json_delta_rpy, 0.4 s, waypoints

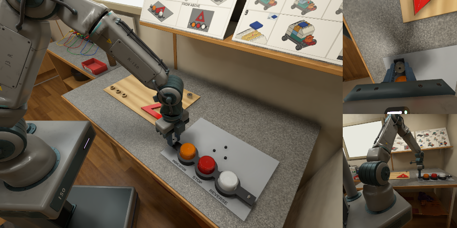R 520 127 832, 0 0 -100, 72 69 0, 25. Base. Camera 559 -288 1355, -7 73 -68, 100 5 -5

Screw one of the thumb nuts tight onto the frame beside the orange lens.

{"arm": {"position": {"x": -1.1, "y": -0.1, "z": 0.8}, "rotation": {"roll": -0.5, "pitch": -0.4, "yaw": -53.0}, "grip": 0.20}, "base": {"forward": 0.2, "left": 0.0, "turn_left": 0.0}}
